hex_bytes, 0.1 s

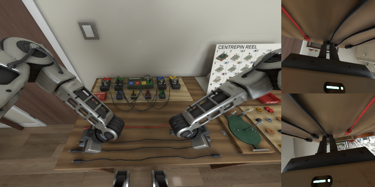R 296 447 145, 76 64 2, -3 1 100, 10. L -251 448 126, -76 64 -4, 5 0 -100, 11. Base. Head 0 47. Camera 465, 0 73 68, 100 0 0

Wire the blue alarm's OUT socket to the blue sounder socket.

78E86876D7FF86C822FED79B7977697F68747B4FFF800800800800800
